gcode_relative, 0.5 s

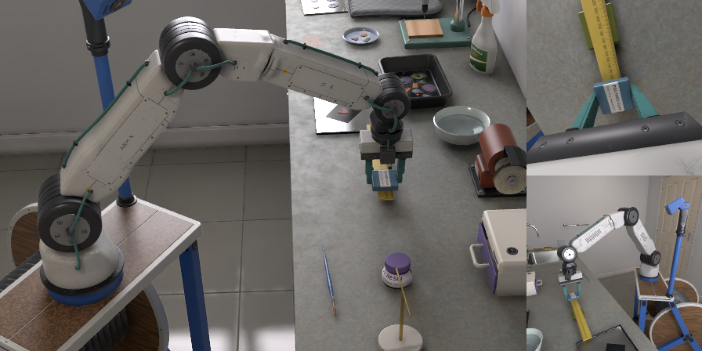R 710 473 46, -6 10 -99, 84 54 0, 57. Camera 1409 -983 1209, -47 66 -58, 84 55 -5

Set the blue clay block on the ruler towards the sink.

G91 G1 X0.1 Y0.3 Z-13.2 A0.0 B0.0 C0.0 S52.5
